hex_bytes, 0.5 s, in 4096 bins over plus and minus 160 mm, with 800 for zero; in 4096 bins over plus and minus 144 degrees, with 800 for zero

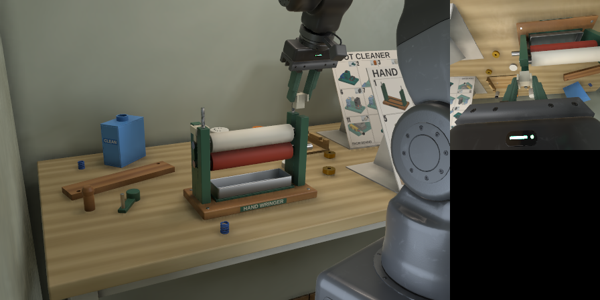R 161 188 945, -14 93 34, -92 1 -40, 29. Base. Camera 1230, 0 32 95, 100 0 0

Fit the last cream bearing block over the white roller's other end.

876801922800800800FF1800800800
